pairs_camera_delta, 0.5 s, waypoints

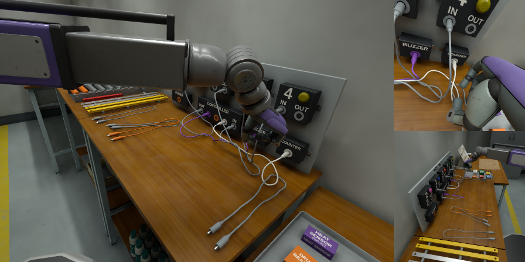R 159 30 526, -14 77 63, 97 -1 23, 6, tips 17 30 104, 18 66 105, 6 36 87, -9 31 79, -18 33 70. Base. Camera 390, 6 -89 -46

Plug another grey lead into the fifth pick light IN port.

position x=-21 y=+52 z=-21 rotation rx=-3.7 ry=-30.6 rz=-17.4 grip=+1 thumb thumb_x=+0 thumb_y=-1 thumb_z=+0 index index_x=+0 index_y=+0 index_z=+0 middle middle_x=+0 middle_y=+0 middle_z=+0 ring ring_x=+0 ring_y=+0 ring_z=+0 little little_x=+0 little_y=+0 little_z=+0 | base forward=+0 left=+0 turn_left=+0.0
